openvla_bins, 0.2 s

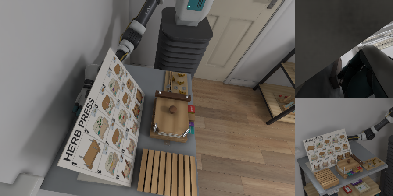R -279 100 625, -47 85 22, 36 41 -84, 0, tips 21 44 80, 18 48 125, 6 44 75, -10 40 67, -22 38 60. Base. Camera 608, 8 -59 -80

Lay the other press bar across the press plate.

128 129 129 128 128 128 0 128 128 128 128 128 128 128 128 128 128 128 128 128 128 128 128 128 128
